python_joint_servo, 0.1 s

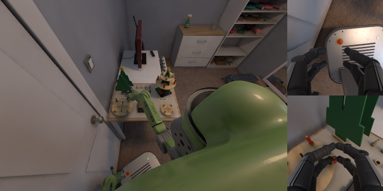R joints 8 -14 34 80 38 -63 79, 622 -198 871, 75 19 -63, 25 -97 0, 0, tips 18 -4 146, 18 8 146, -18 10 147, -18 -14 147. L joints -3 -32 26 39 18 -35 88, 154 174 480, 5 -8 -100, -11 -99 8, 39, tips 18 28 147, 18 -28 147, -18 -28 147, -18 28 147. Torso joints 735. Base. Head -31 53. Camera 94 -38 1573, 51 -31 -80, -52 -86 0
right.servo_j([0.137, -0.250, 0.596, 1.403, 0.664, -1.095, 1.385])
right.gripper.move(0.000)
right.move_thumb(0.018, -0.004, 0.146)
right.move_index(0.018, 0.008, 0.146)
right.move_middle(-0.018, 0.010, 0.147)
right.move_ring(-0.018, -0.014, 0.147)
left.servo_j([-0.055, -0.561, 0.456, 0.673, 0.314, -0.604, 1.533])
left.gripper.move(0.039)
left.move_thumb(0.018, 0.028, 0.147)
left.move_index(0.018, -0.028, 0.147)
left.move_middle(-0.018, -0.028, 0.147)
left.move_ring(-0.018, 0.028, 0.147)
torso.move(0.735)
base.move(0.000, 0.000, 0.000)
head.move(-0.544, 0.926)

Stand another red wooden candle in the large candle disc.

right.servo_j([0.087, -0.272, 0.595, 1.414, 0.610, -1.052, 1.435])
right.move_thumb(0.018, -0.002, 0.144)
right.move_index(0.018, 0.004, 0.144)
right.move_middle(-0.018, 0.003, 0.145)
right.move_ring(-0.018, -0.006, 0.145)
left.gripper.move(0.040)
head.move(-0.542, 0.926)
